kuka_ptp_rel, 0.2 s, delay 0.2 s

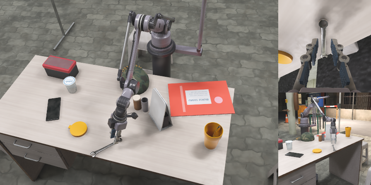R joints 3 53 135 -13 76 43, 607 -82 53, 24 -22 -95, 70 72 0, 29. Camera 1238 332 1228, -61 -25 -76, -29 95 -7

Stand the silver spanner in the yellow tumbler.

PTP_REL {A1 0.00, A2 0.14, A3 0.07, A4 0.00, A5 0.00, A6 0.00}
